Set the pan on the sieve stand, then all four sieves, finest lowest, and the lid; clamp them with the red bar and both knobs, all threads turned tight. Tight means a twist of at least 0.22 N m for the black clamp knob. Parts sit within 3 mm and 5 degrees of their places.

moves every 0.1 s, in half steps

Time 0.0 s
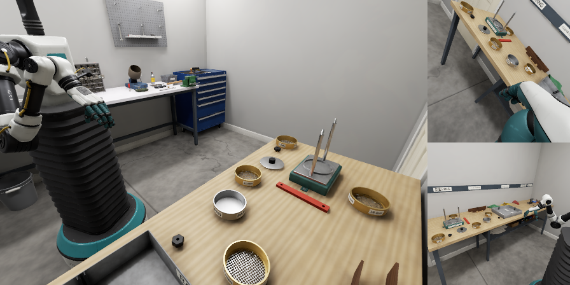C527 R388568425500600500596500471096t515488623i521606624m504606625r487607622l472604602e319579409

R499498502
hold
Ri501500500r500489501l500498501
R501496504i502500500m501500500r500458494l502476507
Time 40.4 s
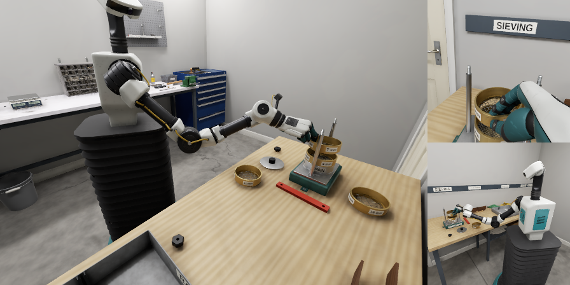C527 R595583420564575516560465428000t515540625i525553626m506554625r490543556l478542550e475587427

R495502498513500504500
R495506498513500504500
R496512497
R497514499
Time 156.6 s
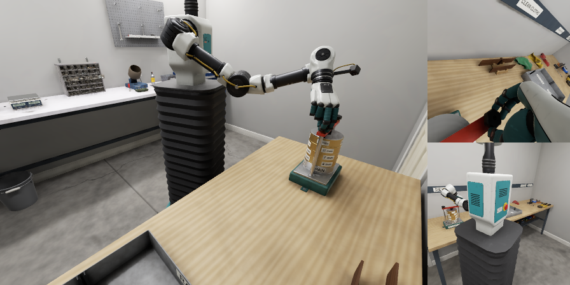C527 R591561398500600499484499401022t514527624i524567626m505561624r490543556l478541551e528537459

R508494501t500498500i501502500m500502500
Rt501496500i501504500m500504500
Rt502491499i500510499m500511500r500499502l500499502
Rt502487500i499511500m501517501r500497503l501497503
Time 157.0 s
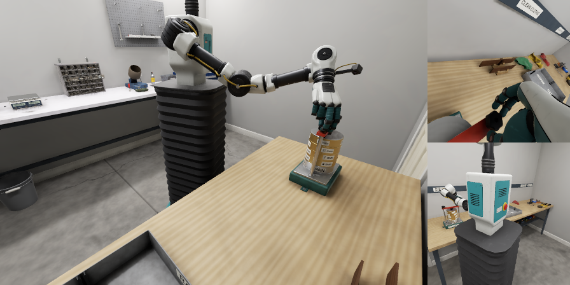C527 R592560398500600499483499401037t514520624i526574625m505569624r490542557l478541552e528536459

R500486504t501490500m502518500r500498506l500498505
R497462503t501496501m501509501r500499504l500499503
R492446503500500496500m501501501r500500503l500500502
R483446504498500488500i499500500m500497501r500500502l501500502
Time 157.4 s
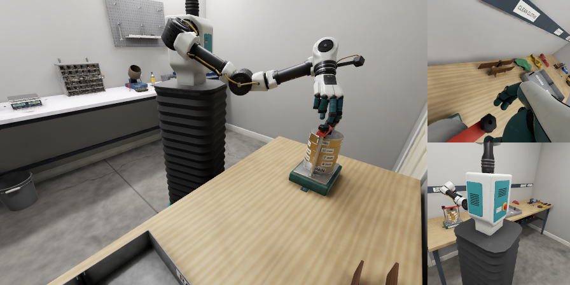C527 R592553398502600499483500401052t515513624i524580626m506581625r490540562l478539556e529534459

R472456504497500481500t500501500r500500502
R459462500496502472500r500500502
R443468491494502467500r500500502l500500502
R430474480493500465500r500500502
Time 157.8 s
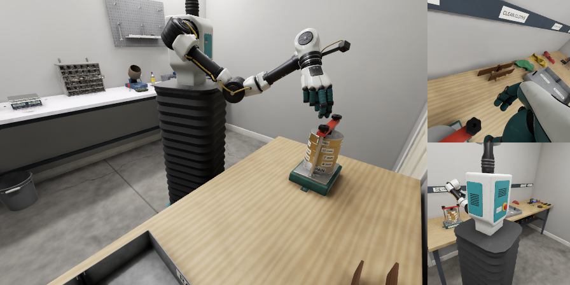C527 R583546396522597496483500402051t515514624i524580626m506579626r490540564l479539558e523543460

R421478471494500463500r500500502l500500502
R415480469494500463500
R425482473494500467500r500500501
R439484479495500476500
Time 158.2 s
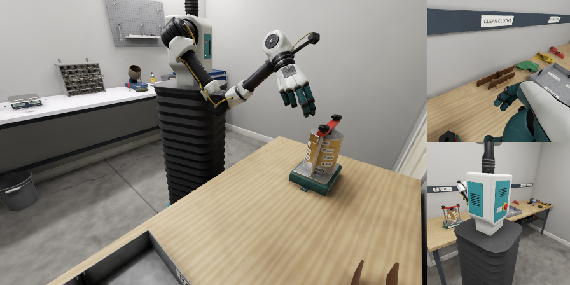C527 R568543390545589492483500401051t515514624i524580626m506579626r490540566l478539560e507556454

R462488488496500483500
R484492498
hold
R500496504
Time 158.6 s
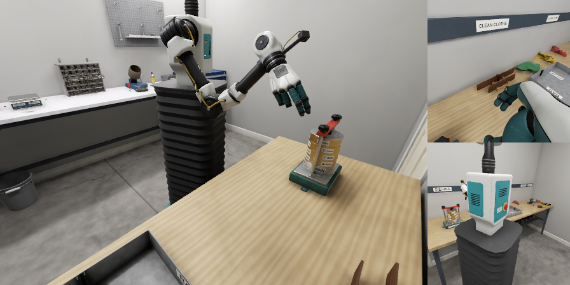C527 R565542388550586491483500401051t515514624i524580626m506579626r490540566l478539560e501559451

hold
hold
hold
hold
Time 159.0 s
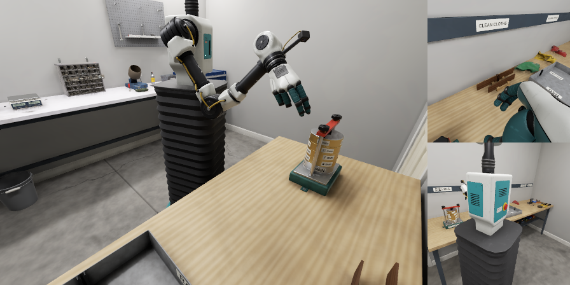C527 R565542388549587491483500401051t515514624i524580626m506579626r490540566l478539560e501559451

hold
hold
hold
hold
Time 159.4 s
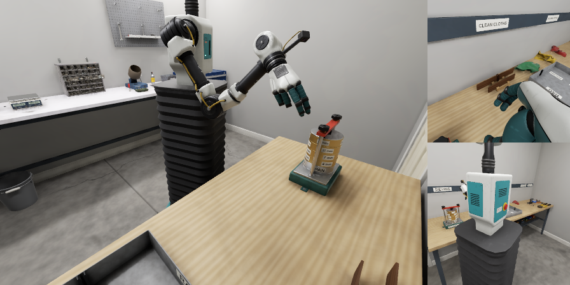C527 R565542388549587491483500401051t515514624i524580626m506579626r490540566l478539560e501559451

hold
hold
hold
hold
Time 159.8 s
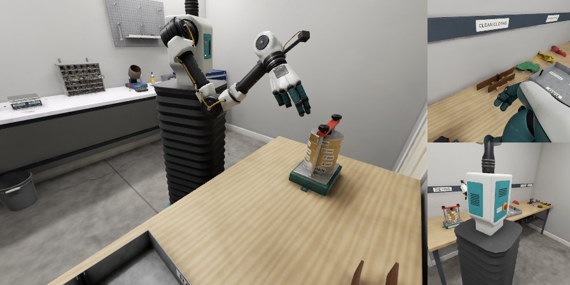C527 R565542388549587491483500401051t515514624i524580626m506579626r490540566l478539560e501559451

done
